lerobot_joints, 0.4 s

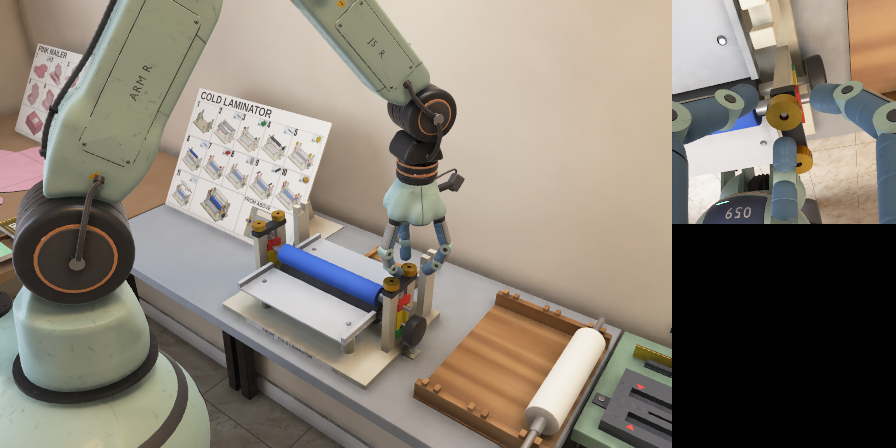R joints 26 20 112 5 41 103, 390 -194 156, 1 0 -100, -68 -73 0, 39, tips 0 -27 147, 24 14 147, -24 14 146. Torso joints 279. Base. Camera -254 -571 644, 67 55 -49, 63 -77 0
{"j1.pos": 25.9, "j2.pos": 19.6, "j3.pos": 112.4, "j4.pos": 5.4, "j5.pos": 41.1, "j6.pos": 103.2, "grip.pos": 28, "thumb_x.pos": 0.0, "thumb_y.pos": -27.5, "thumb_z.pos": 146.9, "index_x.pos": 24.1, "index_y.pos": 14.1, "index_z.pos": 146.8, "middle_x.pos": -23.8, "middle_y.pos": 14.5, "middle_z.pos": 146.2, "t1.pos": 278.8, "forward.pos": 0.0, "left.pos": 0.0, "turn_left.pos": 0.0}

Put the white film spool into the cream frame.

{"j1.pos": 26.1, "j2.pos": 19.0, "j3.pos": 112.1, "j4.pos": 5.3, "j5.pos": 41.9, "j6.pos": 103.1, "grip.pos": 28, "thumb_x.pos": 0.0, "thumb_y.pos": -27.5, "thumb_z.pos": 146.9, "index_x.pos": 23.9, "index_y.pos": 14.0, "index_z.pos": 146.9, "middle_x.pos": -23.6, "middle_y.pos": 14.2, "middle_z.pos": 146.1, "t1.pos": 278.8, "forward.pos": 0.0, "left.pos": 0.0, "turn_left.pos": 0.0}
